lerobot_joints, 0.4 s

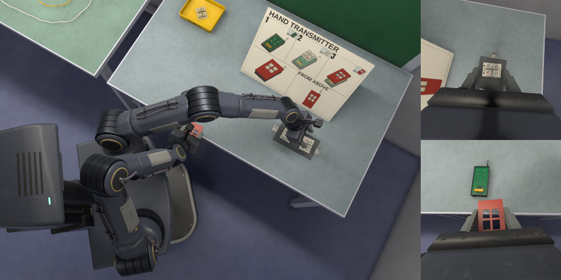R joints -87 60 -35 120 142 20 55, 313 188 70, 38 50 -78, 80 -61 -1, 56. L joints -15 65 -22 58 32 34 125, 731 69 80, 46 -35 -82, -61 -79 0, 55. Torso joints 502. Base. Camera 308 -131 1348, 5 21 -98, 98 -21 0
{"right_j1.pos": -86.9, "right_j2.pos": 60.3, "right_j3.pos": -34.6, "right_j4.pos": 120.5, "right_j5.pos": 141.9, "right_j6.pos": 19.5, "right_j7.pos": 55.1, "right_grip.pos": 51, "left_j1.pos": -15.4, "left_j2.pos": 64.9, "left_j3.pos": -21.5, "left_j4.pos": 57.7, "left_j5.pos": 31.7, "left_j6.pos": 34.3, "left_j7.pos": 125.3, "left_grip.pos": 50, "t1.pos": 501.9, "forward.pos": 0.0, "left.pos": 0.0, "turn_left.pos": 0.0}

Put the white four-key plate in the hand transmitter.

{"right_j1.pos": -86.9, "right_j2.pos": 60.3, "right_j3.pos": -34.6, "right_j4.pos": 120.5, "right_j5.pos": 141.9, "right_j6.pos": 19.6, "right_j7.pos": 55.1, "right_grip.pos": 42, "left_j1.pos": -15.1, "left_j2.pos": 66.2, "left_j3.pos": -21.1, "left_j4.pos": 56.9, "left_j5.pos": 32.0, "left_j6.pos": 33.5, "left_j7.pos": 125.0, "left_grip.pos": 50, "t1.pos": 501.9, "forward.pos": 0.1, "left.pos": 0.1, "turn_left.pos": 0.0}
